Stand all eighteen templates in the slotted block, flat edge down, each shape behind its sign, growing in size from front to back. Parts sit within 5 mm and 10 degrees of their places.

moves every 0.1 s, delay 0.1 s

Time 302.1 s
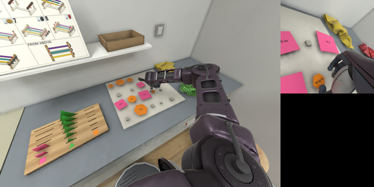C547 R523629380500600500554500584025t514514594i514566597m505536568r492534555l482532550e561558324 E472547

Rt499478507i504517505m501550532r500500501
Ri505507501m501540516
Ri503503499m501524502
Rt499498499m500511499
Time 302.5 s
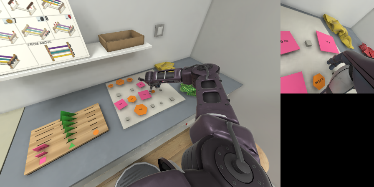C547 R523629380500600500554500584081t513491604i519587605m505582606r492534556l482532550e561558324 E472547

hold
R500498499t500511501i500493500m500490500
R500496499t500516501i500490500
R499495499t500515501m500488500
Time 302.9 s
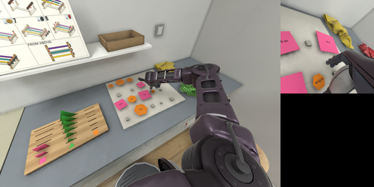C547 R523629380500600500554500584074t513495604i520582606m505583605r492534556l482532550e561558324 E472547

Rt500512500i500491499m500488500
Rt500513500i500490500m500488500
R500499499t500513500i500489500m500488500
Rt500510500i500488500m500489500
